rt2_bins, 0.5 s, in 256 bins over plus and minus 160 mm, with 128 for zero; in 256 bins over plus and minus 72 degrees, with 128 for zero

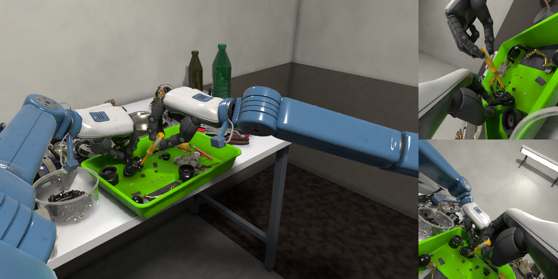R 823 -205 136, 60 16 -78, 76 20 62, 5, tips 21 51 176, 34 81 177, 8 75 176, -14 61 80, -31 59 72. L 959 -167 54, 39 -37 -84, 19 93 -32, 0, tips 23 -54 176, 25 -80 178, 9 -64 89, -14 -61 79, -31 -59 73. Camera 205 203 492, 66 -61 -44, -68 -74 0

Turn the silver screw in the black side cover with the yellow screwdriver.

0 129 128 128 128 128 128 255 128 128 128 128 128 128 128 128 128 128 128 128 128 128 128 128 128 128 128 128 128 255 128 128 128 128 128 128 128 128 128 128 128 128 128 128 128
